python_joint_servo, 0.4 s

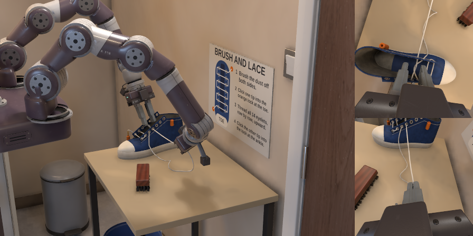R joints 35 41 53 54 -125 -65 8, 474 -275 115, 25 73 -63, 94 -2 34, 1. L joints -15 43 17 95 65 22 -136, 488 -2 122, 14 -39 -91, -99 -3 -14, 26. Torso joints 790. Base. Camera -353 -1557 782, 50 80 -35, 85 -53 -1
right.servo_j([0.608, 0.717, 0.917, 0.944, -2.182, -1.135, 0.142])
right.gripper.move(0.001)
left.servo_j([-0.255, 0.755, 0.293, 1.666, 1.129, 0.388, -2.366])
left.gripper.move(0.026)
torso.move(0.790)
base.move(0.000, 0.000, 0.000)

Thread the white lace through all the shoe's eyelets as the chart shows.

right.servo_j([0.621, 0.714, 0.911, 0.944, -2.193, -1.128, 0.144])
right.gripper.move(0.000)
left.servo_j([-0.255, 0.755, 0.293, 1.666, 1.129, 0.388, -2.365])
